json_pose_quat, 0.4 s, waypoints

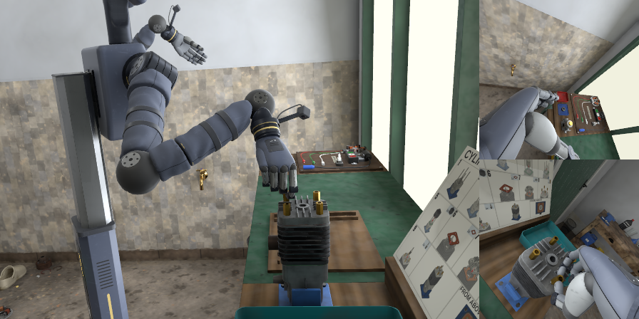R 216 -611 246, 2 0 -100, -26 -97 0, 2, tips 17 34 106, 19 58 108, 7 45 62, -10 42 56, -22 41 51. L 478 371 555, 64 -54 -54, -44 -84 32, 96, tips 15 12 123, 21 -106 124, 4 -106 125, -13 -107 122, -28 -104 102. Base. Camera -273 -1347 576, 45 86 -26, 88 -48 -7
{"right": {"position": [0.216, -0.611, 0.246], "rotation": [0.001, -0.991, 0.131, -0.009], "gripper": 0.002, "thumb": [0.017, 0.034, 0.106], "index": [0.019, 0.058, 0.108], "middle": [0.007, 0.045, 0.062], "ring": [-0.010, 0.042, 0.056], "little": [-0.022, 0.041, 0.051]}, "left": {"position": [0.478, 0.371, 0.555], "rotation": [0.248, 0.867, -0.139, 0.408], "gripper": 0.096, "thumb": [0.015, 0.012, 0.123], "index": [0.021, -0.106, 0.124], "middle": [0.004, -0.106, 0.125], "ring": [-0.013, -0.107, 0.122], "little": [-0.028, -0.104, 0.102]}, "base": [0.000, 0.000, 0.000]}

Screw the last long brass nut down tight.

{"right": {"position": [0.217, -0.610, 0.246], "rotation": [0.001, -0.947, 0.322, -0.001], "gripper": 0.000, "thumb": [0.018, 0.042, 0.102], "index": [0.020, 0.050, 0.103], "little": [-0.021, 0.041, 0.052]}, "left": {"position": [0.479, 0.371, 0.555], "rotation": [0.248, 0.868, -0.139, 0.408]}, "base": [0.000, 0.000, 0.001]}
